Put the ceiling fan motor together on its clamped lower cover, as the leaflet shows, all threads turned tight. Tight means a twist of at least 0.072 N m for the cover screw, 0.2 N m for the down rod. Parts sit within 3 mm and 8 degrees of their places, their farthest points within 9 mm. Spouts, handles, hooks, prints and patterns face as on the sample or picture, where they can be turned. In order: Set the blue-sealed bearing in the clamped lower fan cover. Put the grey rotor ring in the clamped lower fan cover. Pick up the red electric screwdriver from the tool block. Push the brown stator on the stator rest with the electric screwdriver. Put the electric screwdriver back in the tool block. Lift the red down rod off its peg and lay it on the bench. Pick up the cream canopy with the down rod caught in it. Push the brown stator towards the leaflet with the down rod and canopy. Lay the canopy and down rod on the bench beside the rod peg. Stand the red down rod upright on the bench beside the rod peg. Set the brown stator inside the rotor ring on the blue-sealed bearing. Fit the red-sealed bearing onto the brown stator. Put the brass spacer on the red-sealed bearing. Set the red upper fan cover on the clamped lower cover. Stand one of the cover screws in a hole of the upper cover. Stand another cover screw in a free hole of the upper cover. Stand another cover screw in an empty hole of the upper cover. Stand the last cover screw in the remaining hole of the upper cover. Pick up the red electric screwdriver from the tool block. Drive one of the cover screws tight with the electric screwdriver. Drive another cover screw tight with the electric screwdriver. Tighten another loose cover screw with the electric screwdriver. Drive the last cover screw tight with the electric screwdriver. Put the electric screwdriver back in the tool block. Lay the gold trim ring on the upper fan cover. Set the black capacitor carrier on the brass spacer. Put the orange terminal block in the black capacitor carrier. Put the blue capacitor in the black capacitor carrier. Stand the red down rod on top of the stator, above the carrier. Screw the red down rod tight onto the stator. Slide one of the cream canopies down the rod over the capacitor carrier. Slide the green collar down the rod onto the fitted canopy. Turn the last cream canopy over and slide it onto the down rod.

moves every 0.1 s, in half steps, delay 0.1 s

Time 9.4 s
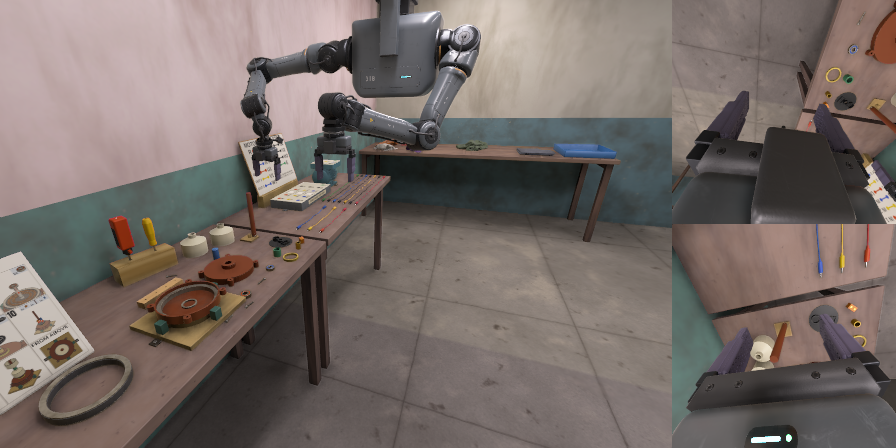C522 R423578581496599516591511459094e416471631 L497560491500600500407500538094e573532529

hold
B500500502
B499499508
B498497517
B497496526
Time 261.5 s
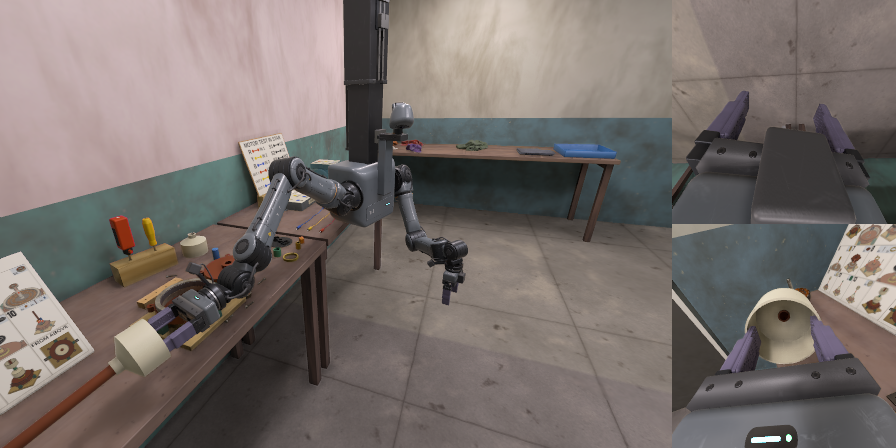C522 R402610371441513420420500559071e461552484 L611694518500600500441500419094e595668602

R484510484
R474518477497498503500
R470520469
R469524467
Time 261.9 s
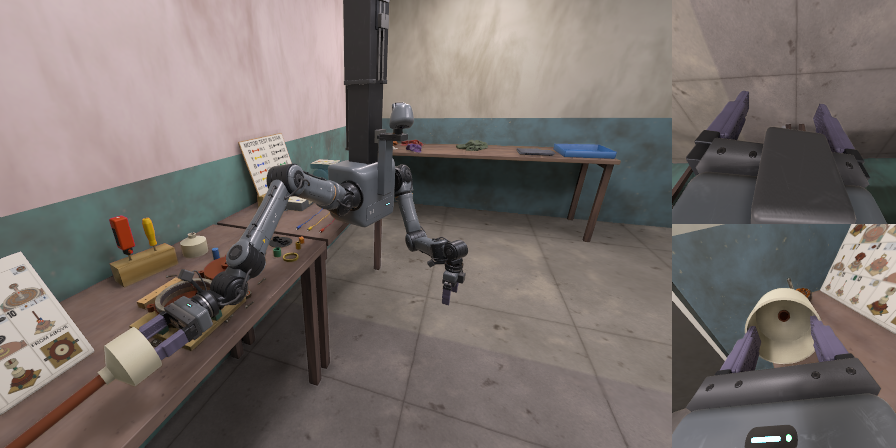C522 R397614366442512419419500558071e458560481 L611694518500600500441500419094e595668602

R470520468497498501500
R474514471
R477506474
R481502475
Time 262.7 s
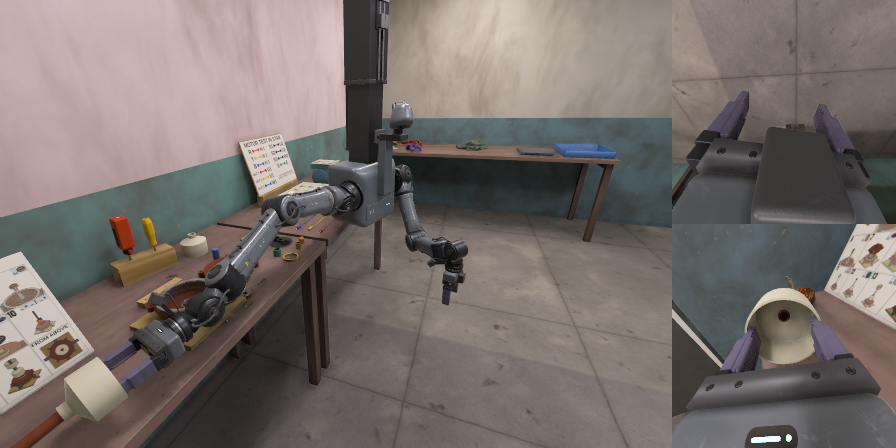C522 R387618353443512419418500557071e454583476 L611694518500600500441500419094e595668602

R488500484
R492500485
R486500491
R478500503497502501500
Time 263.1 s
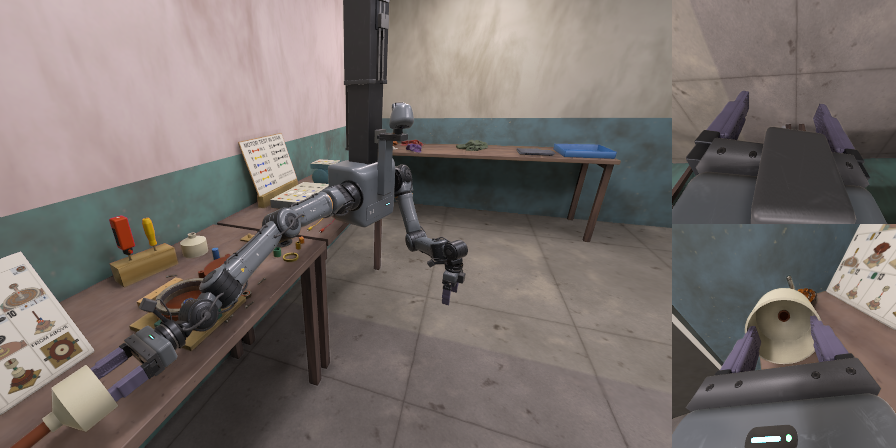C522 R384619351443512419418500558071e454593475 L611694518500600500441500419094e595668602

R481498507497502501500
R483500507497502501500
R485500508497504501500
R485500508
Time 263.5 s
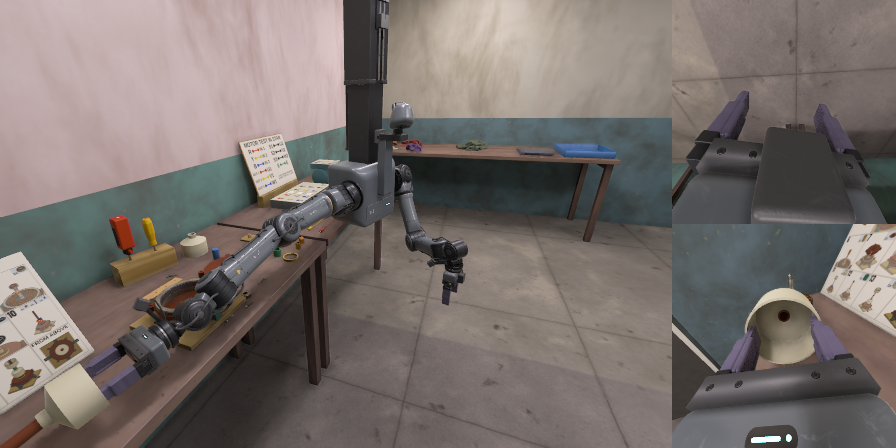C522 R380619353441511420419500559071e453595475 L611694518500600500441500419094e595668602

R484500510497502501500
R484500512499504502500
R484500510
R487498506
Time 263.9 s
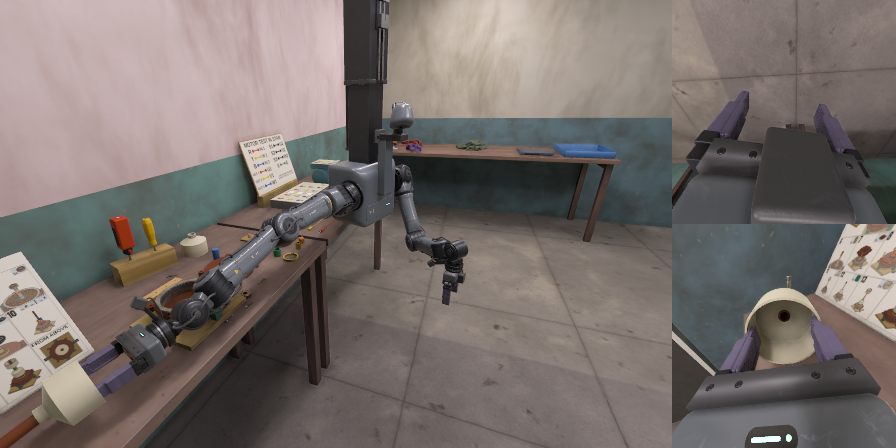C522 R377619354440511421420500560071e452595476 L611694518500600500441500419094e595668602

R489498507
hold
R495498503497504501500
hold
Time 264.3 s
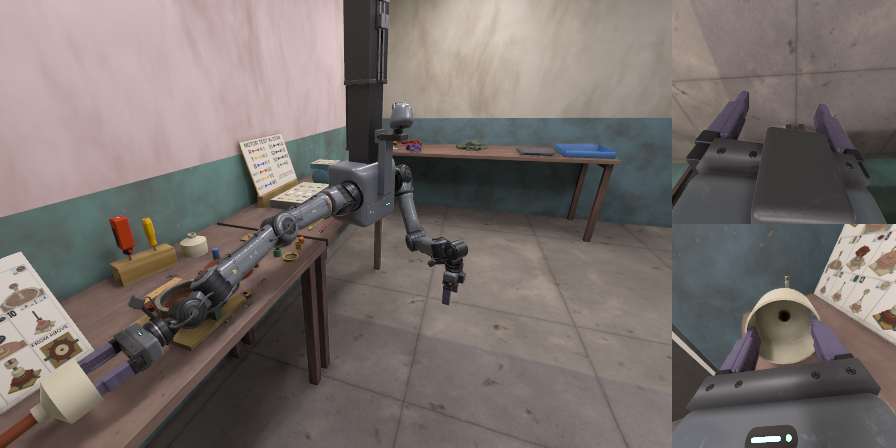C522 R376619355441511420420500560071e451595477 L611694518500600500441500419094e595668602

hold
hold
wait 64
R497498503499506502500
R494500506
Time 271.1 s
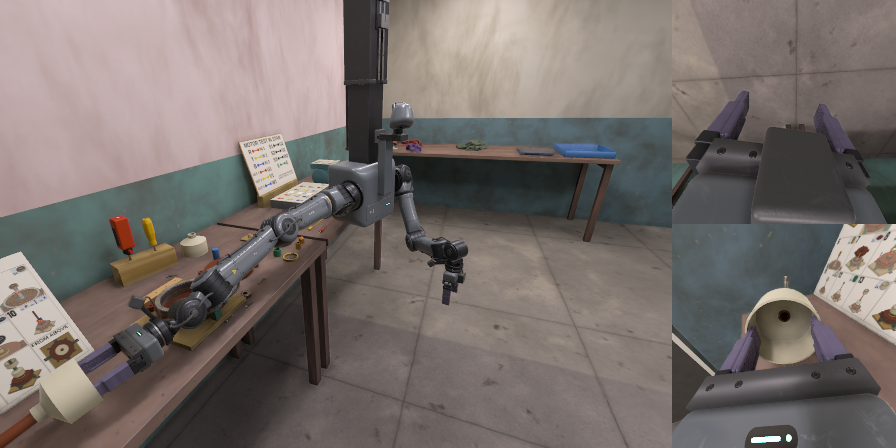C522 R376619355440511421420500560071e451595476 L611694518500600500441500419094e595668602

R493500508499508502500
R496500507499508502500
R496500505500508500500
R499500504498508499500
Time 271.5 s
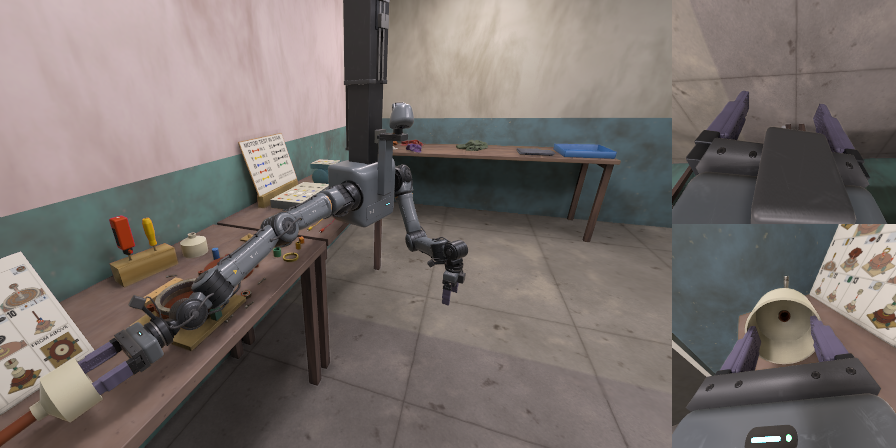C522 R375620356437511423422500563071e452595476 L611694518500600500441500419094e595668602

R501500504499508502500
R501500504499508502500
R501500503500508500500
R501498503500510500500
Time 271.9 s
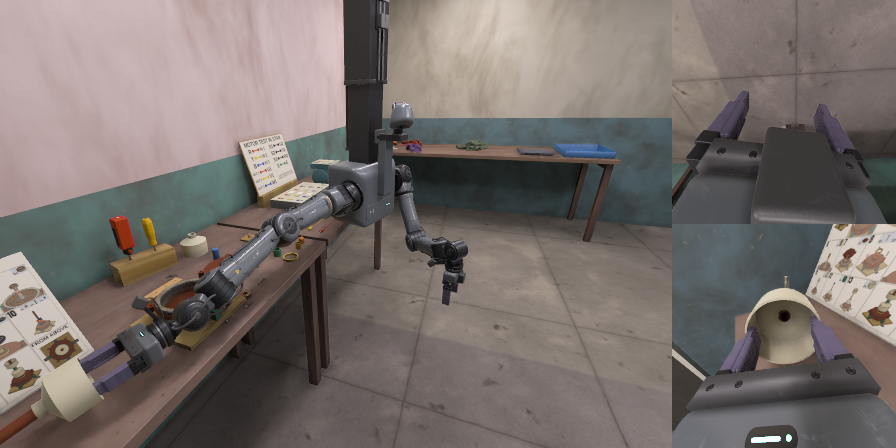C522 R376620356434511425425500566071e453595476 L611694518500600500441500419094e595668602

R503498503
R504498501497508501500
R504498501497508501500
R501498503499508502500
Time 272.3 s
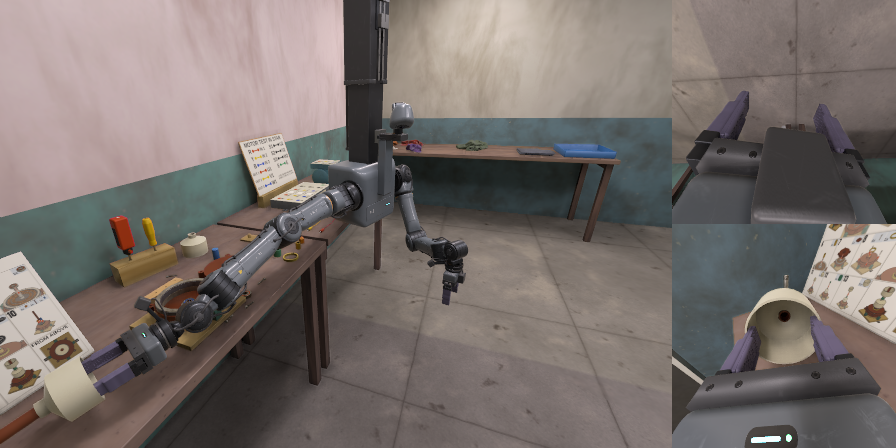C522 R377620357431511429428500570071e455596474 L611694518500600500441500419094e595668602

R501500503499508502500e500508500
R501498503e492504504
R499498504500504500500e494498505
Re497498501
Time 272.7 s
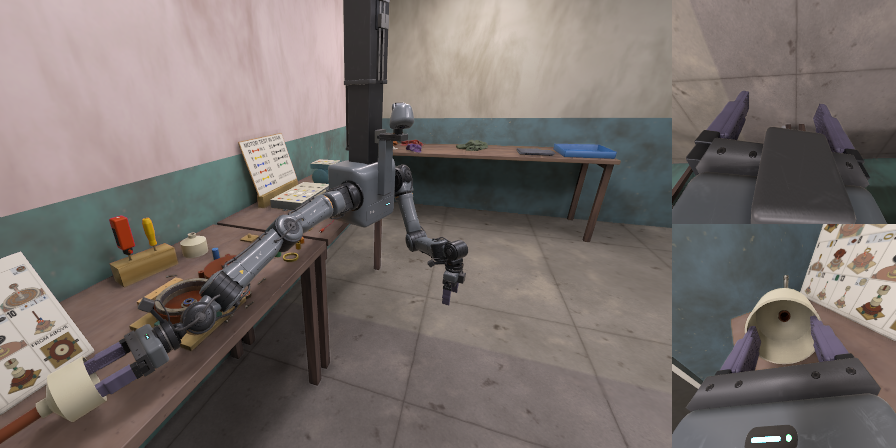C522 R377620357429511431430500572071e454597475 L611694518500600500441500419094e595668602

R499498502
hold
hold
hold
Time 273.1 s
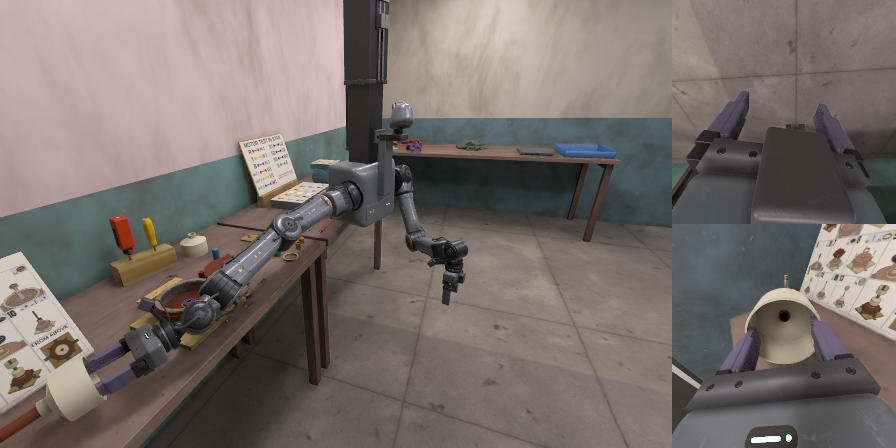C522 R377620357429511431430500572071e454597475 L611694518500600500441500419094e595668602

hold
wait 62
R494498505499504502500
R492496506
R491496510499508502500e495502503
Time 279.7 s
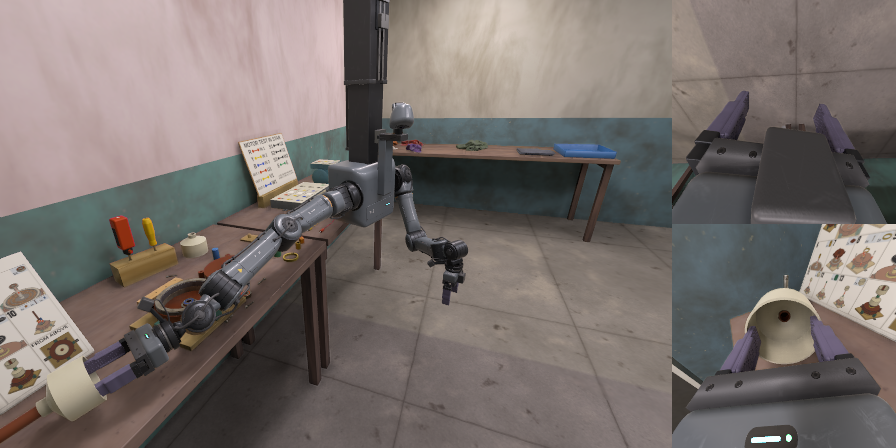C522 R377620357428511431431500572071e454597475 L611694518500600500441500419094e595668602

R494498511497510501500
R494498513497510501500
R494498511499508502500
R495498509499508502500
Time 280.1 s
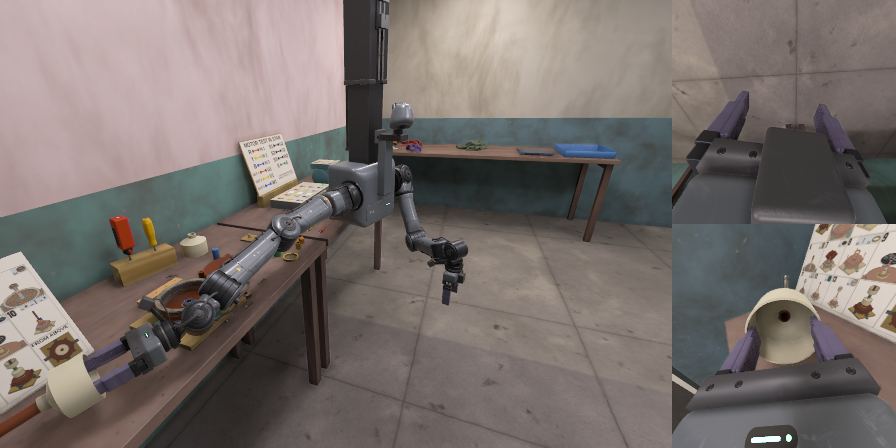C522 R376620359425511435434500575071e453597475 L611694518500600500441500419094e595668602

R494498511499508502500
R494496511499508502500
Re494500505
R498498506499504502500
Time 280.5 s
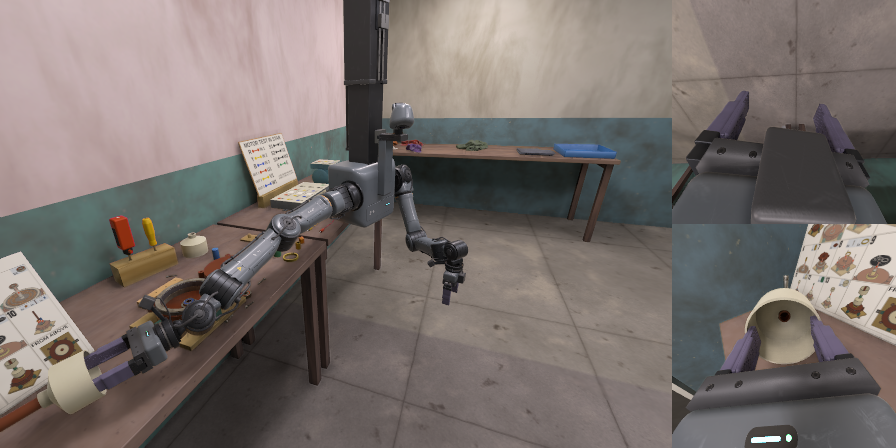C522 R375619360423511438437500578071e453597475 L611694518500600500441500419094e595668602

hold
hold
hold
hold
hold
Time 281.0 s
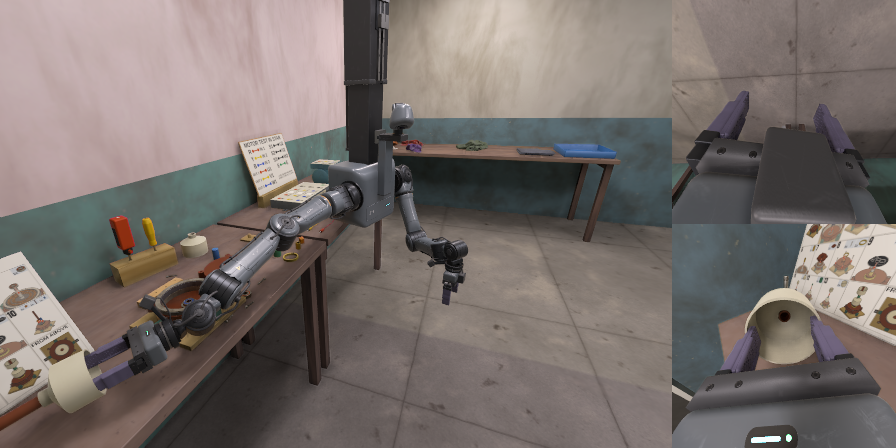C522 R375620360422511438437500578071e453597476 L611694518500600500441500419094e595669602

hold
hold
hold
R499498504
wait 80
R494498505
R492498506
R495498509500506500500
R503500511500510500500
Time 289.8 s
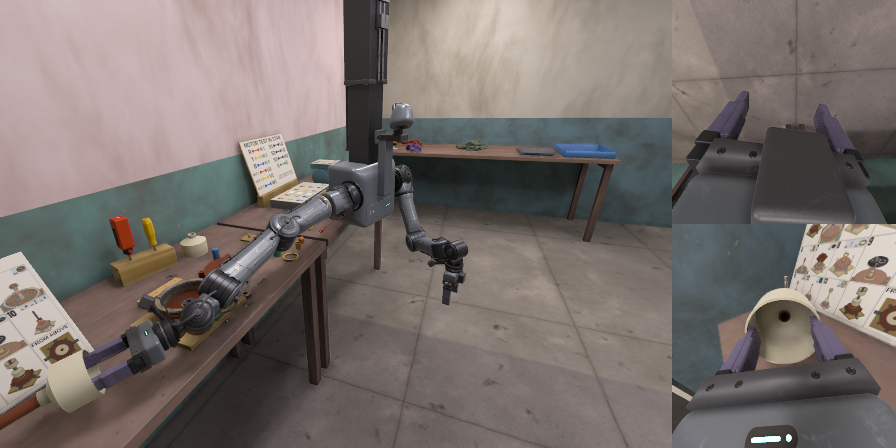C522 R374619361423511438437500578071e453597476 L611694518500600500441500419094e595669602

R508502513499510502500e495490503
R510500516499510502500e492484504
R512500516500512500500e504484499
R511498518500512500500e508480494
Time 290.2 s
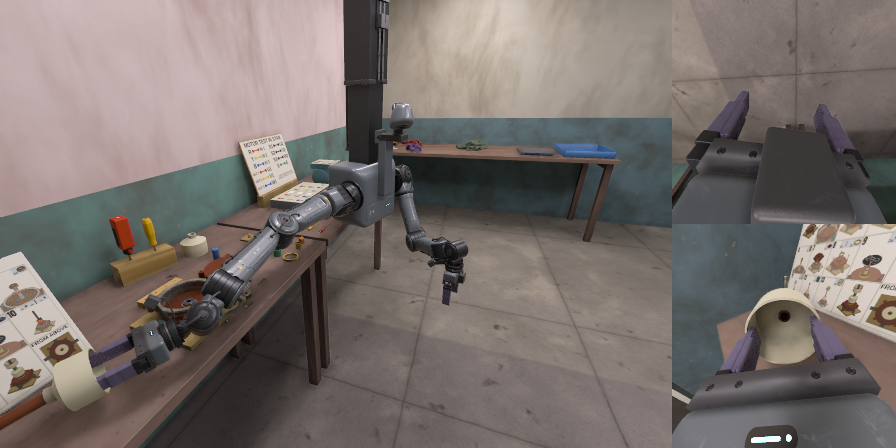C522 R377620362420511441441501581071e452594476 L611694518500600500441500419094e595668602

R509498518501510503500
R506498514
R502498513500508500500
hold
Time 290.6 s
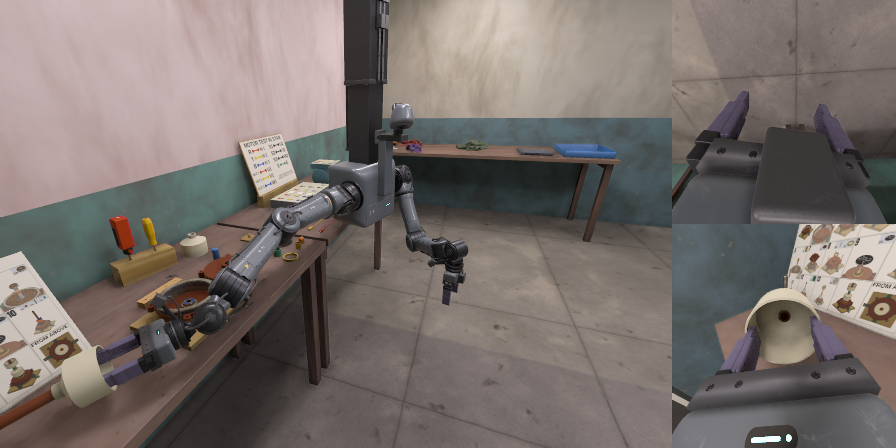C522 R379620363418511443443500582071e453591475 L611694518500600500441500419094e595669602

hold
hold
hold
hold
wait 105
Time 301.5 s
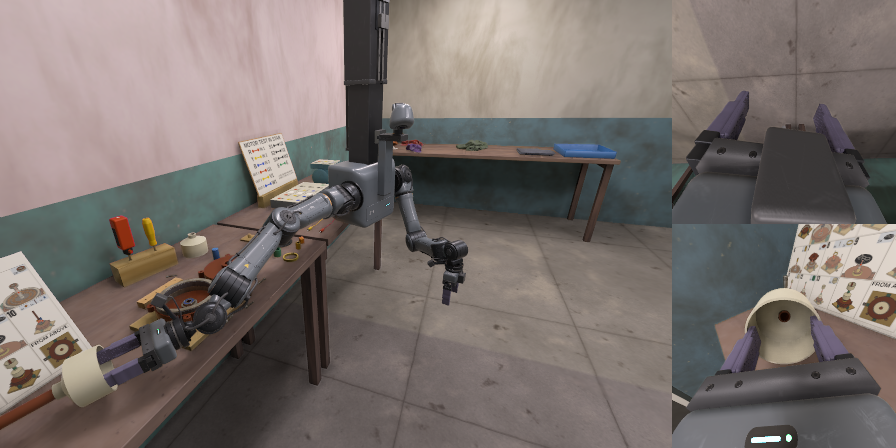C522 R379620363418511443443501582071e453592475 L611694518500600500441500419094e595669602

hold
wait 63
Re489504507
hold
R499498508
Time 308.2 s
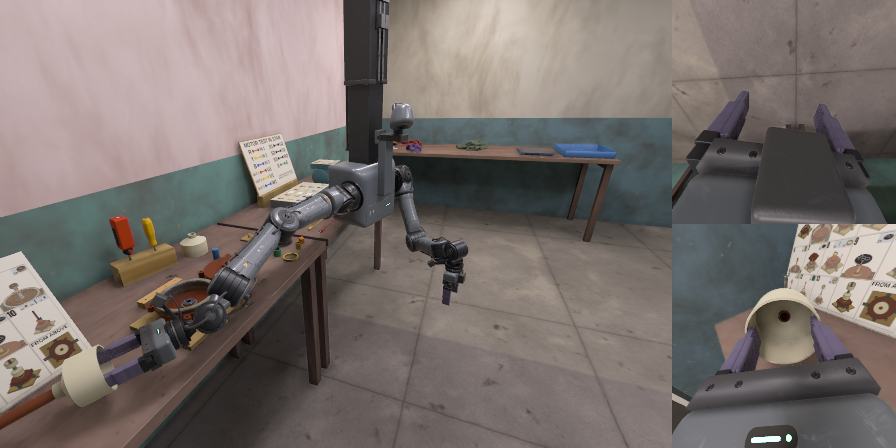C522 R379620363418511443443501582071e452592476 L611694518500600500441500419094e595669602

R500498506501508503500
R503498505
R503498505499508502500
R505500504499508502500e484526510
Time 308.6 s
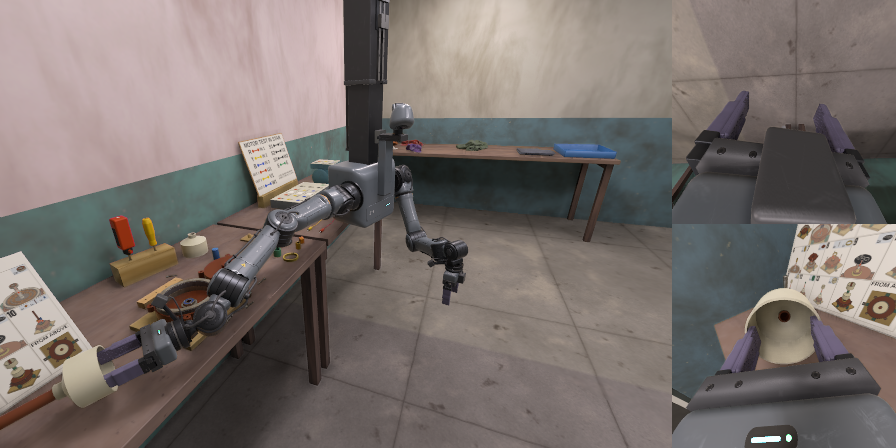C522 R379620363417511445445500583071e451595477 L611694518500600500441500419094e595669602

R504498508499510502500e481534515
Re486530512
R501498509500510500500e496528507
R503498509e500522500
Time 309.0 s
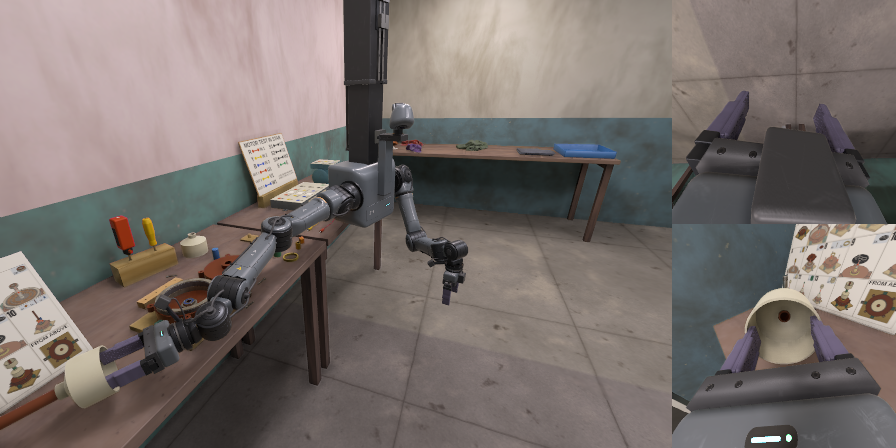C522 R381620363416511447447500585071e448601479 L611694518500600500441500419094e595669602

R505498510499510502500e502516501
R505498512501510503500e503510499
R505498512500510500500e506504494
R505498512500510500500e505506497
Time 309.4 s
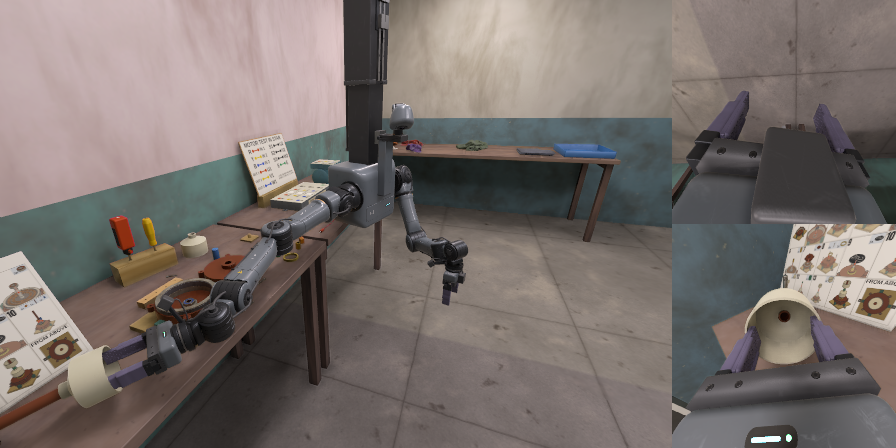C522 R382620363415511449449500586071e449603479 L611694518500600500441500419094e595669602

R505496512499510502500
R505498512501510503500
R503498511500510500500
R503498511500510500500
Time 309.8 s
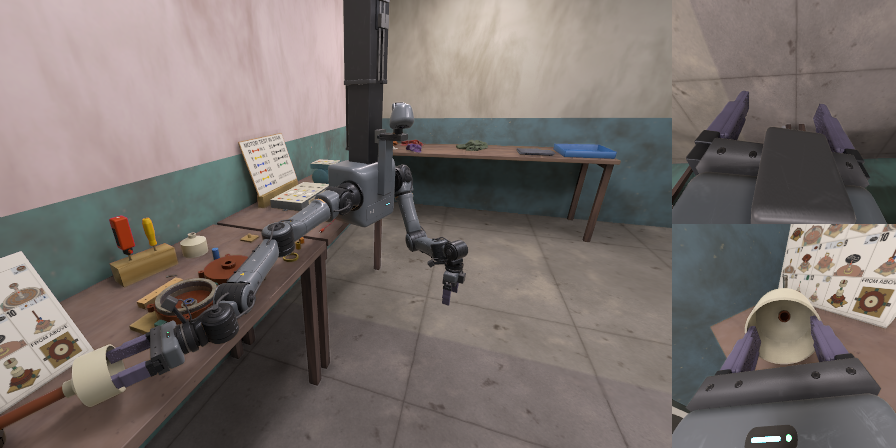C522 R383620363413511452452501587071e450605478 L611694518500600500441500419094e595668602

R505498512499510502500
R505498512499510502500
R505496512502510501500
R503496511502510501500
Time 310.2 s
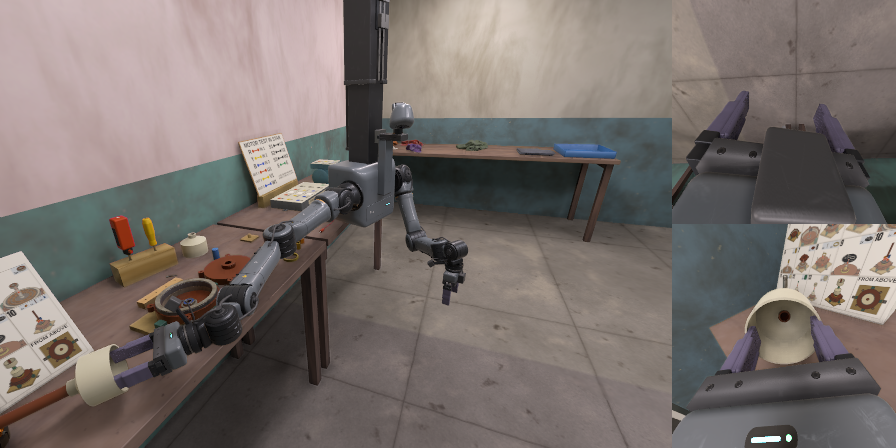C522 R385620364412511454454500589071e451605478 L611694518500600500441500419094e595668602

R503498511499510502500
R502498513499510502500
hold
R498496512
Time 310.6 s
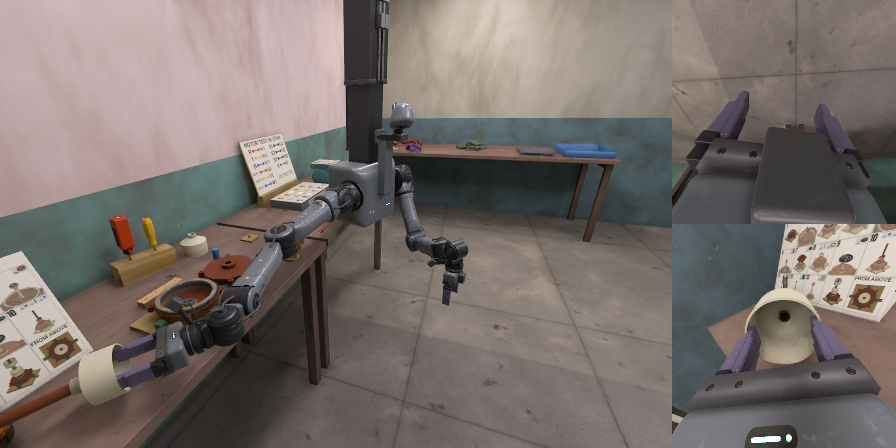C522 R386620364411511456456500590071e452606477 L611694518500600500441500419094e595668602

hold
R497496510500508500500
hold
R498498512
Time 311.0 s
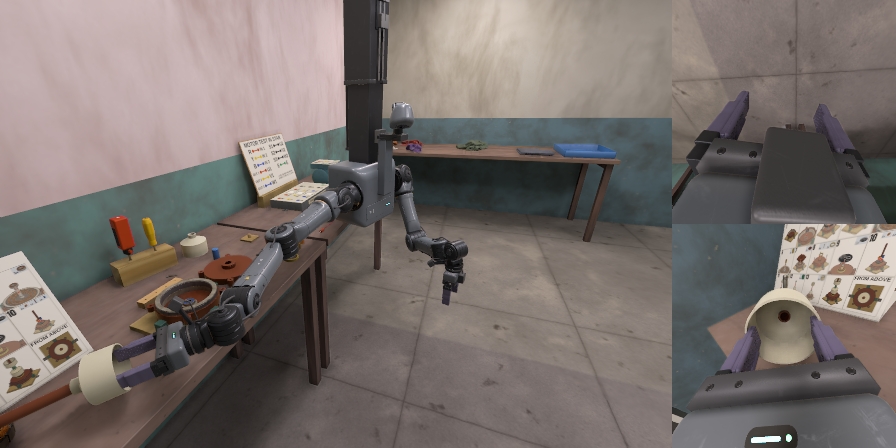C522 R386620364411511456456500590071e453606477 L611694518500600500441500419094e595668602

hold
hold
hold
hold
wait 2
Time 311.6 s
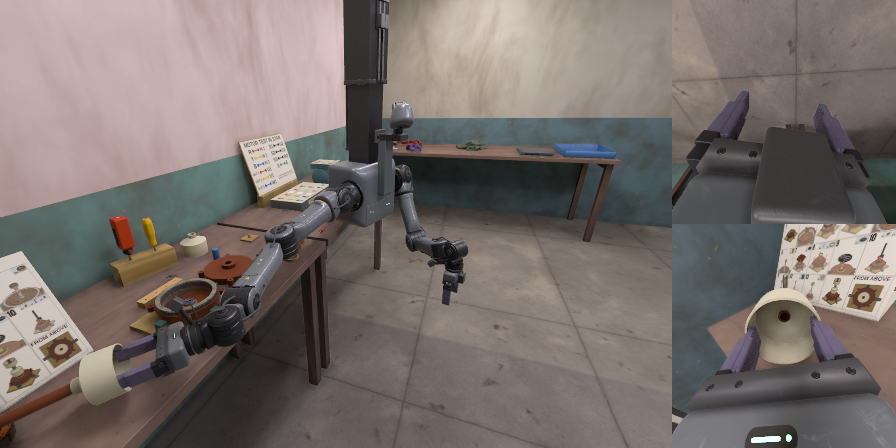C522 R386620364411511457456500590071e452606477 L611694518500600500441500419094e595668602

hold
hold
hold
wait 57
R494496511
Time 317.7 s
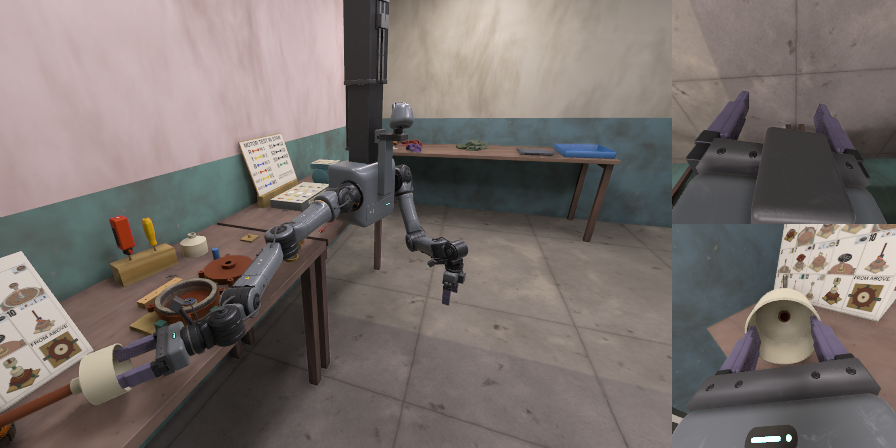C522 R386620364411511457456500590071e452606477 L611694518500600500441500419094e595668602

R492494512
R491494516
R490494518
R494494519
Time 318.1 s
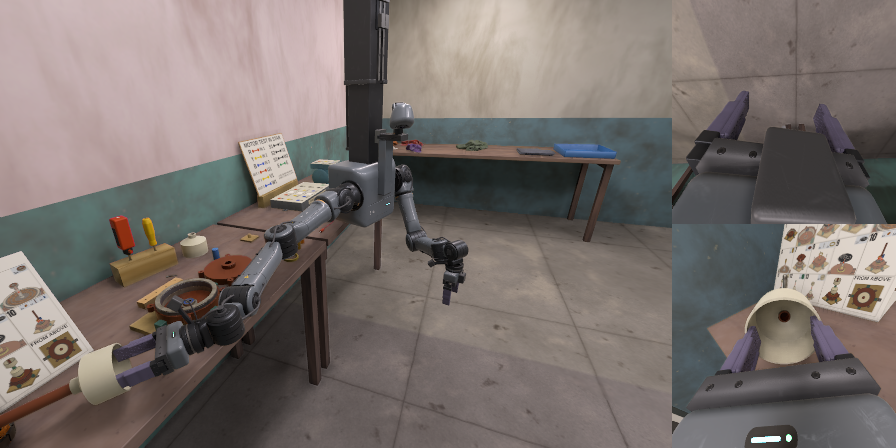C522 R385620364411512456456501590071e451605478 L611694518500600500441500419094e595668602

R498494518501512503500
R500496519499514502500
R502496520499514502500
R503498518
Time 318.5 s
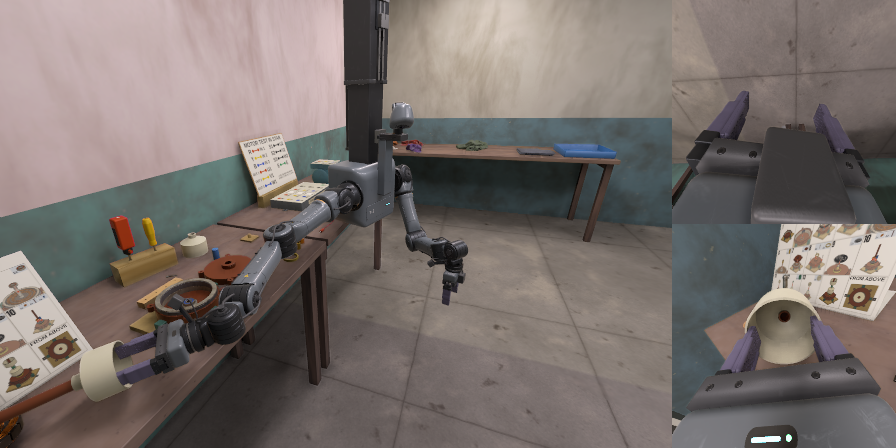C522 R386619366409511459459500591071e451606477 L611694518500600500441500419094e595668602

R503496516499510502500
R502496513499510502500
R502496513499510502500
R504496514499510502500
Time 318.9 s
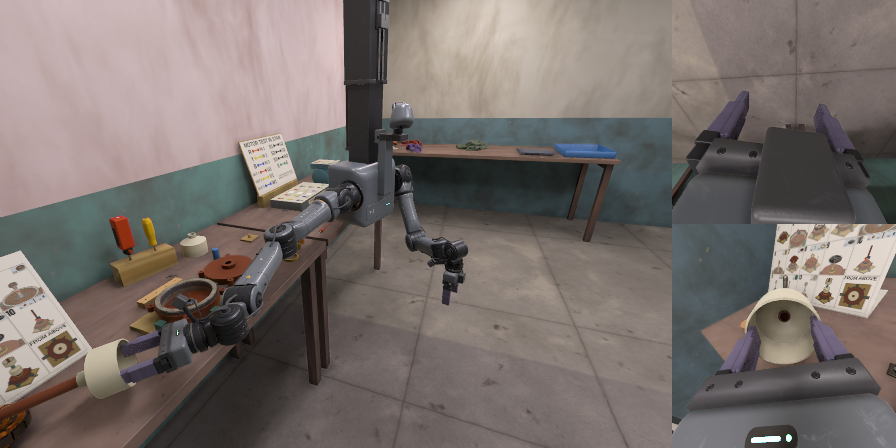C522 R387619367408511462462500592071e452606477 L611694518500600500441500419094e595668602

R504496514499510502500
R504496514499512502500
R504496514
R504496514499510502500
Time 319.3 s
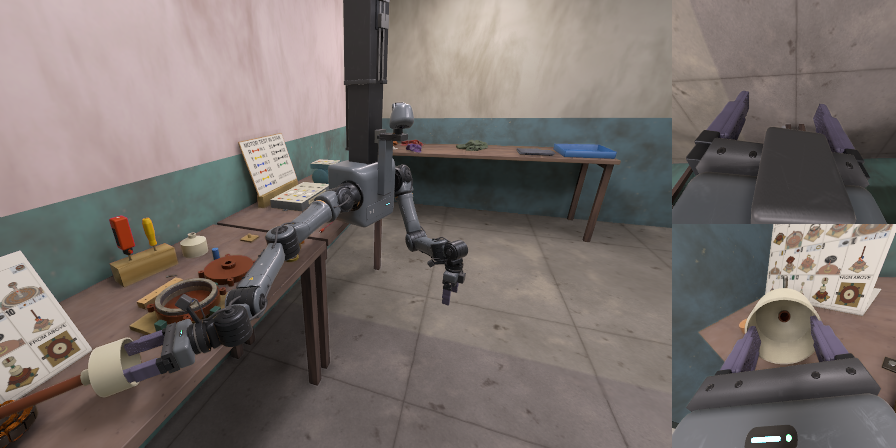C522 R389619368407511465465501594071e453606476 L611694518500600500441500419094e595668602

R502496513501510503500
R504496514499510502500
R504496514499510502500
R504498514499510502500
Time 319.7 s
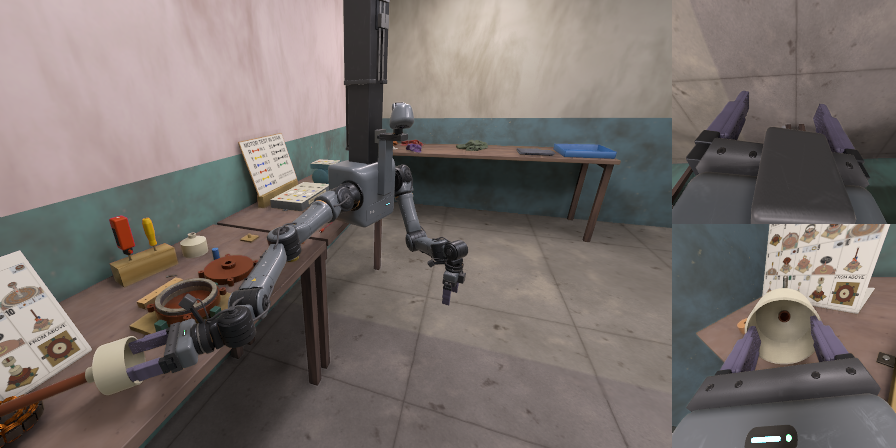C522 R390619369406511468468500595071e455607475 L611694518500600500441500419094e595668602

R502498513499510502500
R502498513
R500496513499508502500
R499496510
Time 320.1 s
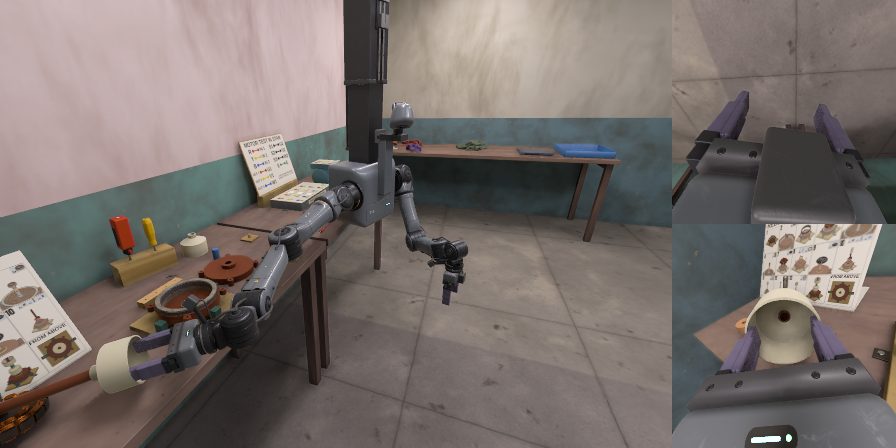C522 R391619369405511471471500596071e456607475 L611694518500600500441500419094e595668602

R499498510
hold
hold
hold
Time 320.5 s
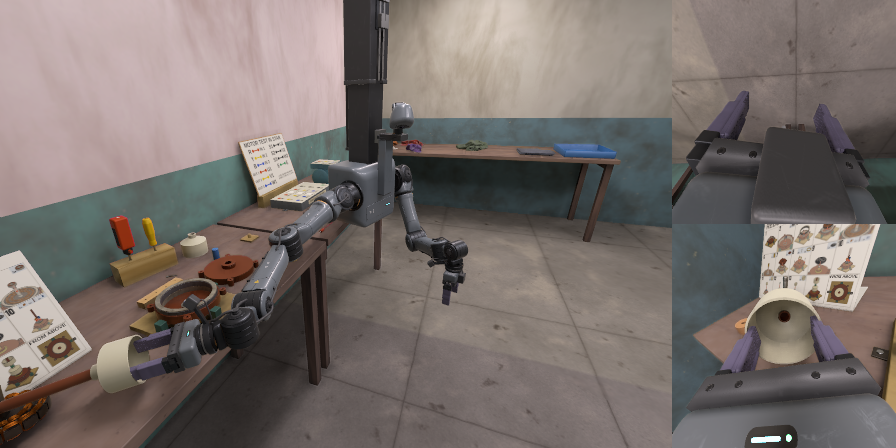C522 R391619369405511471471501596071e456607475 L611694518500600500441500419094e595668602

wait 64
R497496510
R496496511502506501500
R500496515502508501500
R503498518499510502500
